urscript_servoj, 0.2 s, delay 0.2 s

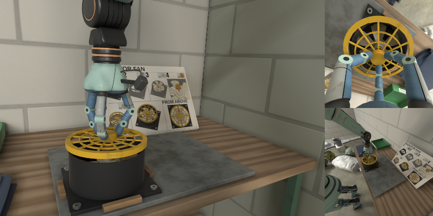R joints -14 18 108 -3 46 -76, 428 113 135, -1 0 -100, -4 100 0, 30, tips 0 -25 145, 19 11 145, -19 11 145. Torso joints 243. Camera -58 233 299, 86 -46 -21, -46 -89 5
servoj([-0.2522, 0.3126, 1.8831, -0.0551, 0.7946, -1.3194])
rq_move(201)
set_thumb([0.000, -0.025, 0.145])
set_index([0.019, 0.011, 0.145])
set_middle([-0.019, 0.011, 0.145])
set_torso([0.243])

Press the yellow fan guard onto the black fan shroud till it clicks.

servoj([-0.2607, 0.3191, 1.8987, -0.0834, 0.7647, -1.2809])
rq_move(227)
set_thumb([0.000, 0.003, 0.130])
set_index([-0.013, -0.008, 0.121])
set_middle([0.013, -0.009, 0.120])
